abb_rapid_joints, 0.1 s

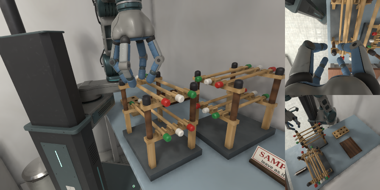R joints 69 77 12 81 -1 87 -50, -197 -364 331, 0 0 -100, -10 -99 0, 50, tips 0 -34 157, 34 0 157, 0 35 158, -35 0 158. Torso joints 589. Base. Camera -566 -477 431, 89 25 -37, 23 -97 -10
MoveAbsJ [69.3,77.3,12.0,80.5,-0.5,87.3,-50.3], vmax, fine, tool0;
g_MoveTo 49.8;
Set_thumb [0.0,-34.1,157.3];
Set_index [34.4,0.0,157.5];
Set_middle [0.0,34.7,157.7];
Set_ring [-34.5,0.0,157.8];
Set_torso [588.8];
Set_base [0.0,0.0,0.0];

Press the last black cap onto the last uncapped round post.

MoveAbsJ [67.8,80.8,7.2,83.7,-0.7,89.2,-52.2], vmax, fine, tool0;
Set_thumb [0.0,-34.0,157.4];
Set_index [34.2,0.0,157.6];
Set_middle [0.0,34.5,157.8];
Set_ring [-34.4,0.0,157.8];
Set_base [0.3,0.0,0.0];
